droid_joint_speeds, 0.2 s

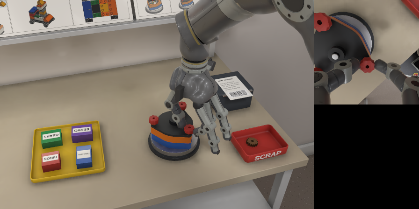R joints -53 28 -39 107 5 61 125, 536 188 905, 0 0 -100, -74 -67 0, 24, tips 0 -24 175, 30 95 177, 0 24 179, -30 95 176. Torso joints 682. Base. Camera -134 397 1514, 78 -14 -61, -18 -98 0

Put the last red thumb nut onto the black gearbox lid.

[-0.04, -0.11, -0.04, -0.04, -0.15, 0.15, -0.05, 0.77, 0.000, -0.021, 0.000, 0.000, 0.076, -0.040, 0.000, 0.024, -0.005, 0.000, 0.071, -0.035, 0.000, 0.000, 0.000, 0.00]
